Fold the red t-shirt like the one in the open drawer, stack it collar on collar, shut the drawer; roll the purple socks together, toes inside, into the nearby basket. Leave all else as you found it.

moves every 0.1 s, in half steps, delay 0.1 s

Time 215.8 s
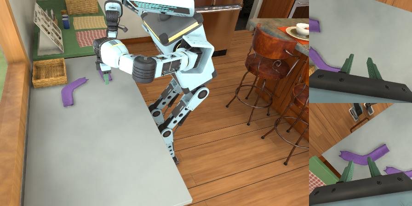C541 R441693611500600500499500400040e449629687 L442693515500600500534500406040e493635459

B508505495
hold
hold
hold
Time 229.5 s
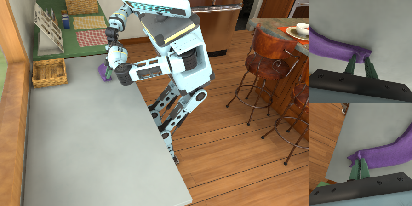C541 R436731637500600500449500414005e466650704 L433730579468594486541500409030e472678513

L502500493
L504498488
L509498482501502502500
L509500478
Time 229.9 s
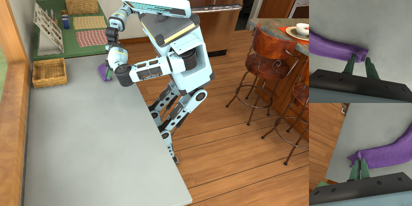C541 R436731637500600499449500414005e466650704 L434730577467593486540500408030e472679510

L511500475
L510500473
L512500473
L512496473e502494474
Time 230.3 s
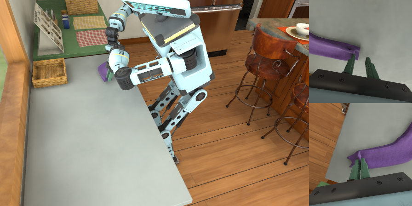C541 R436731637500600499449500414005e466650704 L436730571467593486540501408030e473679504

R501500502500500500511e504506501 L511490475
R504500505e508506504 L510484480
R505500509502500499522e511506507 L513480481
R506498511501500502500e516504509 L516468478499500498500
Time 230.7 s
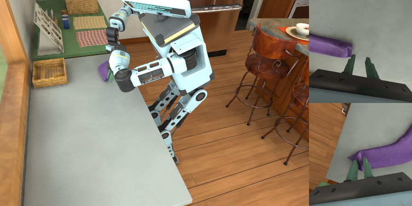C541 R437731638500600500449500414028e467651705 L439727566467593486540501408030e474678499

R508502512497500503512 L521460470
R508500510 L524456464501500497500e501472460
R508502510496500501508 L524460460e499456454
R505500509494500502500 L523460456499502498500e501448453
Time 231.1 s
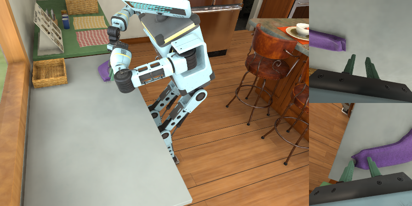C541 R438731641498600498449497414048e473652708 L444717559468594487540501408030e474671490

R505502509 L525462456e504444454
R504502505497500503500 L527462455500502500500e509452453
R500502500497502503500 L527464455500504500500
R500502500 L526466453e519470449
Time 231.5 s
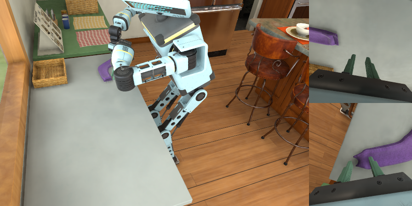C541 R439731642496600495449493414048e476653710 L450709549467594488537501407030e476662479

R500502500500500500500 L524468452499504498500e519452451
L525468449499504498500e524454447
L527470449500504500500e531470447
R500500500 L527472449500506500500
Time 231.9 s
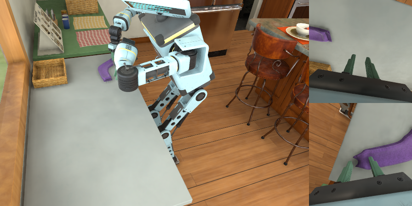C541 R439732642496600494449493414048e476653710 L456702538467594489534501406030e482653467

L524476452
L518482460499504498500
L512488473
L508496487
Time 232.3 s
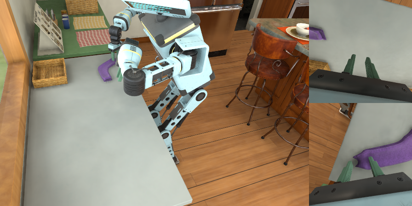C541 R439732642496600494449493414048e476653710 L460698529467594490531501405030e488651458

hold
L500500500
hold
R500502500
hold
R500504500
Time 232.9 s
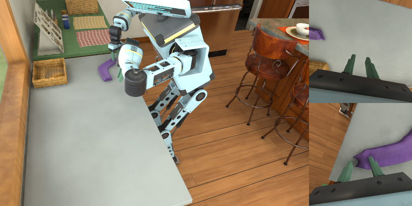C541 R439732642496600495449493414048e476653710 L461698529468594490531500405030e489651458

R500504500
R500504500
R500504500
R500504500
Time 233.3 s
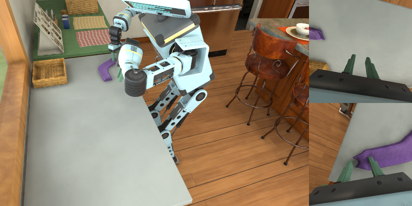C541 R439733642496600495449493414048e476653709 L461698529468594490531500405030e489651458

R500504500
R499504498500500500494
R499502496
R496500495500500500493
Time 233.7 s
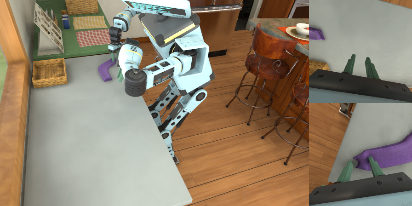C541 R439734642496600495449493414042e475653709 L461698529468594490531500405030e489651458

R496500495
R496502495500500500494
R496500495
R496500495500500500492
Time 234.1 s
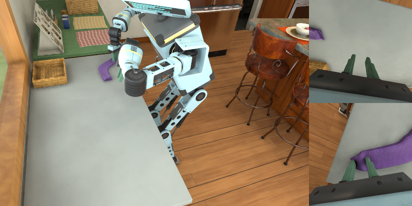C541 R438734640496600495449493414030e473653708 L461698529468594490531500405030e489651458

R496502495
R498504494500500500495
R497504492
R496504493499500498491
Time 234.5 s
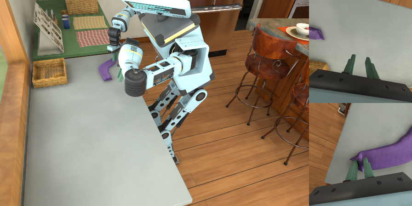C541 R437734639496600494449493414017e472652707 L461698529468594490531500405030e489651458

R495504491499500498491
R495504491500500500495
R496504493
hold
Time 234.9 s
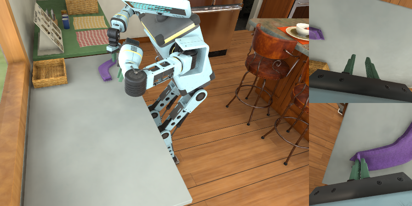C541 R436734637496600494449493414004e469652706 L461698529468594490531500405030e489651458

hold
hold
hold
R497498499504500499500
R497490499509500495500
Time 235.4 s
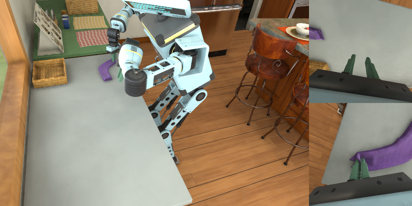C541 R436734637497600495449494414004e468652706 L461698529468594490531500405030e489651458

R497484499512500492500
R497480497516500490500
R496482495518498490500
R496484495518500490500
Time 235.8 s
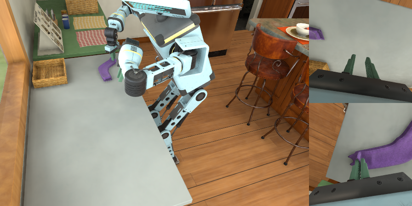C541 R436730636504600506449507414004e461650701 L461698529468594490531500405030e489651458

R496484493518500490500
R496484493518500490500
R496488495514500491500
R496494495511500494500
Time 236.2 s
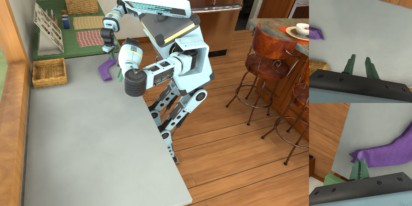C541 R435727635511598518450521416004e453648694 L460698529468594490531500405030e489651458

L500500500
hold
hold
hold
hold
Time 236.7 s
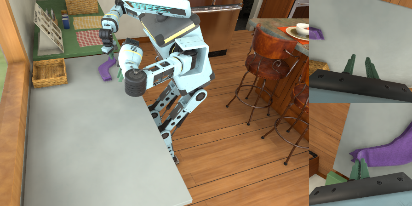C541 R435726634512597521450524417004e451648693 L460698529468594490531500405030e489651458

R504506505487500506500
R508512510473500513518
R513512513470500517500
R512508511472500516528
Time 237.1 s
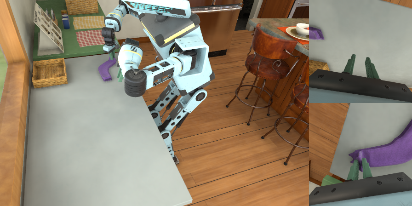C541 R436728636504600505449507414022e462650702 L461698529468594490531500405030e489651458

R509508508475500515500
R507508508479500513511
R507508508484500510500
R507510508488500508500
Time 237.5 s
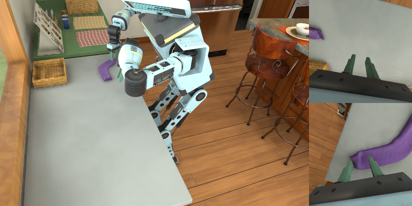C541 R438730638494599489449488415047e476653709 L460698529468594490531501405030e489651458

R503510503
R500510500498500501500
R498508501
hold
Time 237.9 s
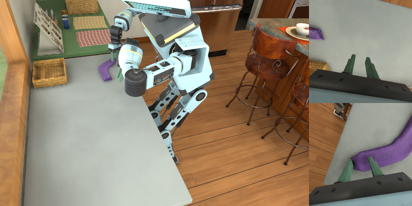C541 R438732639492599486450484415047e478653710 L460698528468594490531500405030e489651458

hold
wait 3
R500502500
R500504500
R499504498
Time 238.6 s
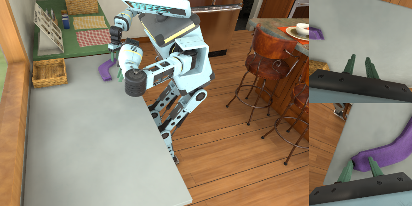C541 R438733639492599487450485415047e478653710 L460698529468594490531500405030e489651458

R499504498
hold
R500502500
R500504500
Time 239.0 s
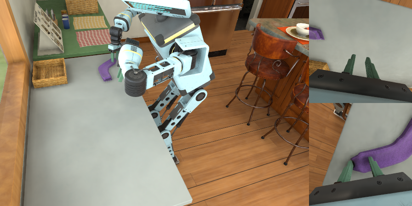C541 R438733639492599487450485415047e478653710 L460698529468594490531500405030e489651458

hold
R500502500
R500504500
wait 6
R499502498500500500493
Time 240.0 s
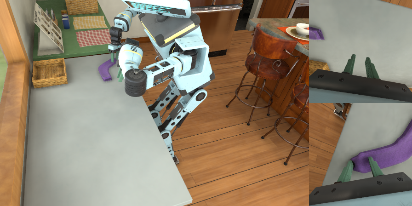C541 R438734639492599487450485415046e477653710 L461698529468594490531500405030e489651458

R497504497502500499500
R496504493502500499490
R496502493
R496502495500500500493
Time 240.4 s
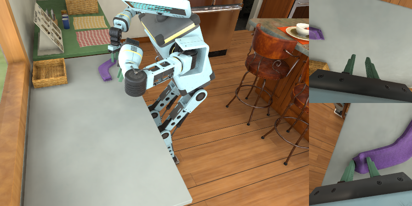C541 R437734638493599489449487415035e475653709 L461698529468594490531500405030e489651458

R496502495
R496502495498500501495
R496502495496500501500
R498502494496500501495
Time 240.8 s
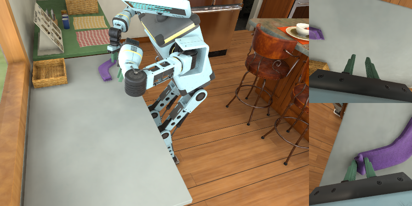C541 R437734637493599487449485415024e474653709 L461698529468594490531500405030e489651458

R498502494495500504500
R496502495493500504494
R496502493491500505500
R496502493491500505493
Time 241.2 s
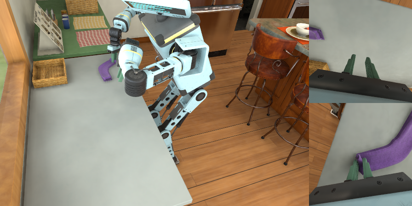C541 R436734636490598483450480416013e476653709 L461698529468594490531500405030e489651458

R496502493489500506493
R498502494
R499502498496500501500
hold
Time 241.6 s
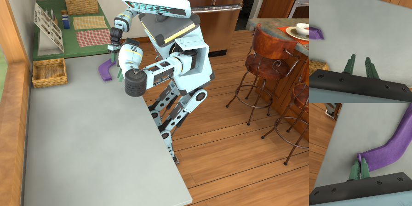C541 R435734634487597478451474417006e478653710 L461698529468594490531500405030e489651458

R500504500500500500490
hold
hold
R497500499503500497500
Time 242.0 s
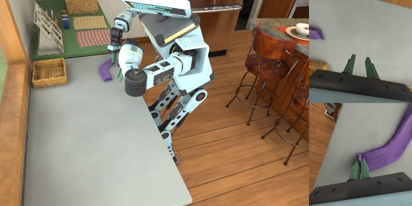C541 R435734634487597478451474417005e478653710 L461698529468594490531500405030e489651458

R497496499509500495500
R497492499516500490500
R499488496521500488500
R499486496526500485500
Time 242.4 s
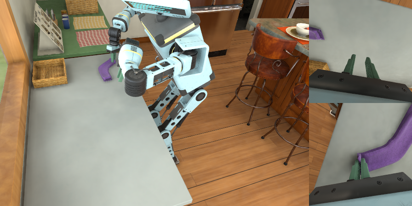C541 R435732634493599488449486415005e470653707 L461698529468594490531500405030e489651458

R496486495530500481500
R494486494530500481500
R494486494530498483500
R495486491530498483500
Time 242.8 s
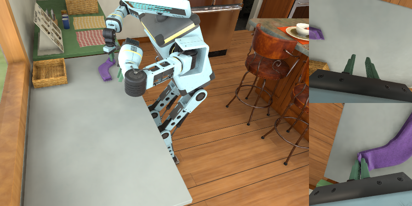C541 R434729632506599510449512415005e455650697 L460698529468594490531500405030e489651458

R494488489530500481500e433482434
R492492490530500481500e439486432
R490494491530500481500
R492500488530500481500
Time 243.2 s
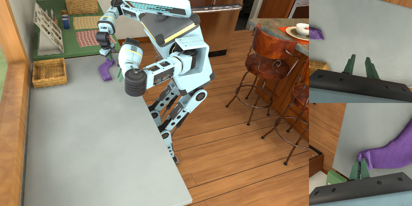C541 R433727630520593532453538420005e442648682 L460698529468594490531500405030e489651458

R491500486530500483500
R491502486530500483500
R491504486530500483500
R491506486526500485500
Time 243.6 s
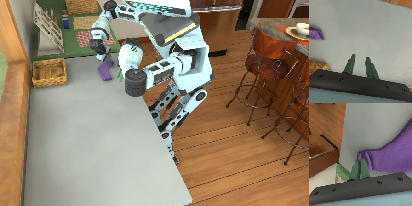C541 R431728627531579552459561432005e432650666 L460698529468594490531500405030e489651458

R493508485523498486500
R494508489518498490500
R496506495511500494500
R497504499506500498500
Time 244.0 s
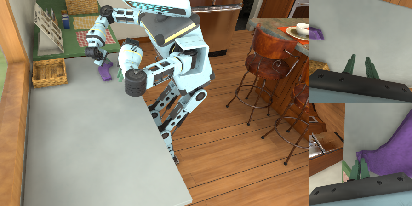C541 R429729624537569562465573441005e429653655 L460698528468594490531500405030e489651458

R500502500502500499500
hold
hold
hold
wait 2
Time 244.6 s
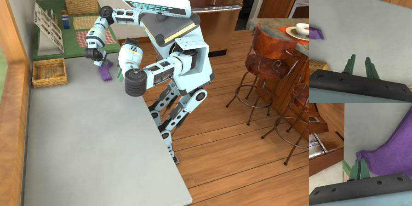C541 R429729624537568563465573441005e429654655 L460698529468594490531500405030e489651458

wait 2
R501496502500500500514
R502492506500500500513
R501490502
R498490494
R494486487
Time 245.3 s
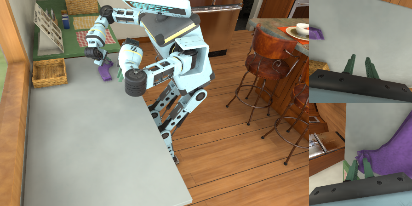C541 R430728625537568563465573441018e429653655 L461698529468594490531500405030e489651458

R491484486
R492486488494500502500
R494490489489500506504
R494488489482500510500
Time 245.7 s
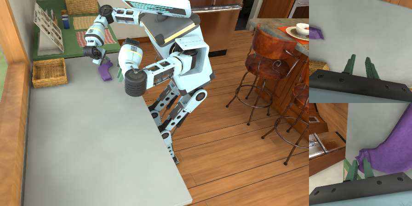C541 R428725622536571561464571439018e429651655 L460698528468594490531500405030e489651458

R492486490477500514503e510476535
R496488493474502515500e515476545
R499488498472500516504
R502488506472500518500
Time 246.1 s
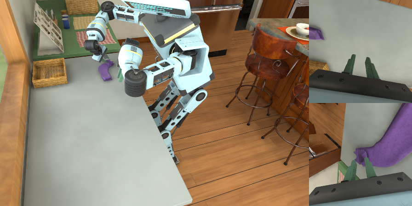C541 R427722620528584547457555428029e432646665 L460698528467594490531501405030e489651458

R508492510474500515505
R508494512472500516500
R509494514472500516504
R511498513472502516500
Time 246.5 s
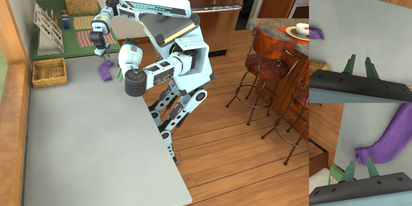C541 R428720622516595528452532418038e441645681 L460698529468594490531501405030e489651458

R509500514472502516504
R509502514474500515500
R509504514474500515503
R511504513472500516500
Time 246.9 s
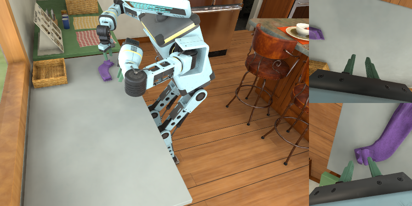C541 R430720626505600507449508414045e454648695 L460698529468594490531501405030e489651458

R511504513474500515500
R508504512481500513500
R504504507488500508500
R501502504493500504500
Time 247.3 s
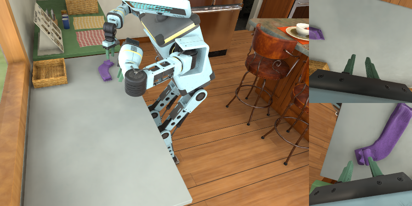C541 R432721628494599490449488415045e466650704 L461698529468594490531500405030e489651458

R501502502498500501503
hold
hold
R500500500
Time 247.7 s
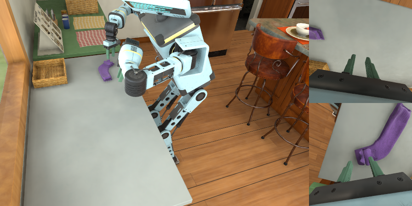C541 R432721629493599488449486415048e467650705 L460698529468594490531500405030e489651458

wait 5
R501500502
hold
hold
hold
R497506497498500501509
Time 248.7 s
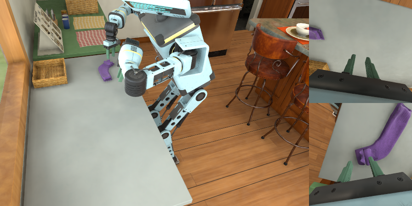C541 R432721629493599488449486415048e467651705 L460698529468594490531500405030e489651458

R492514494
R489520493498500501500
R489524493498500501500
R492526494
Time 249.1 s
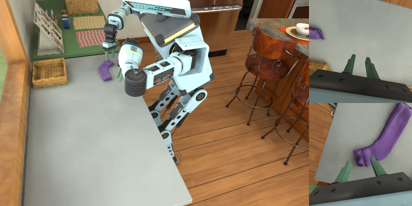C541 R430725628493599487449485415057e465651704 L460698529468594490531500405030e489651458

R497526497498500501500
R497528497
R497528499
R500522500
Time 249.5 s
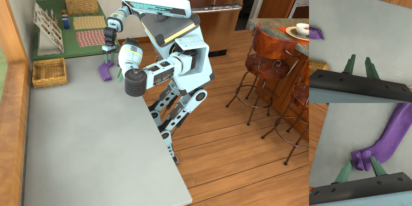C541 R429731627492599486450484415057e463652702 L460698529468594490531500405030e489651458

R500518500
R500510500
hold
hold
R497504499501500502494
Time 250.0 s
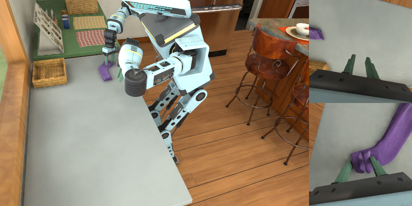C541 R429733627492599486449484415056e462653702 L461698529468594490531500405030e489651458

R497504497501500502488
R494504496498500501500
R494500494
R496500495506500498500e480492486
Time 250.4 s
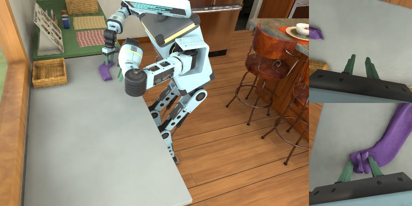C541 R429733626492599486449484415044e461653701 L461698529468594490531500405030e489651458

R499498498515500493497
R497494499520500489500
R499494498523500486500
R499494498525500485500
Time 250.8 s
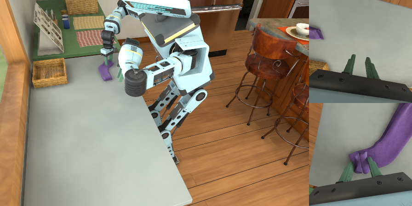C541 R428733626500600500449500414041e453651695 L460698529468594490531500405030e489651458

R498494501526500485497
R497492499528500482500
R497492497528500482500
R497492497528500484500
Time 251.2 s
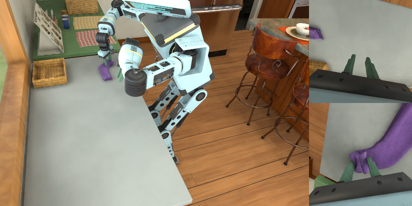C541 R428731625512597520450524417038e443650683 L460698529468594490531500405030e489651458

R499494498528500484497
R499494498525500485500
R497494497523500486497
R497496497523500486500e472498444
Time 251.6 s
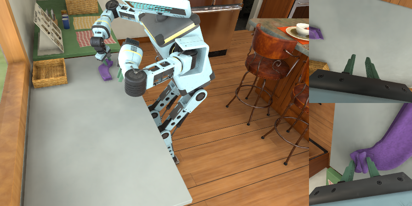C541 R428730625523589539454545423032e435650672 L460698529468594490531500405030e489651458

R499498496523500486500
R499498496514500491500
hold
hold
